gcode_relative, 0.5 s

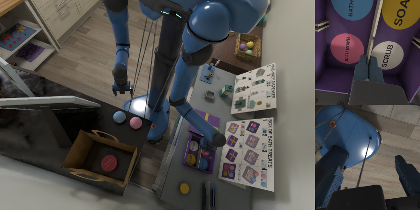R 226 -80 135, 0 0 -100, 68 -73 0, 94. L 140 549 54, -1 0 -100, 34 -94 -1, 6. Base. Camera 530 325 1003, -41 -19 -90, -62 77 12

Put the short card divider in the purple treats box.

T2 G91 G1 X0.1 Y0.2 Z8.1 A0.0 B0.0 C0.0 S16.1
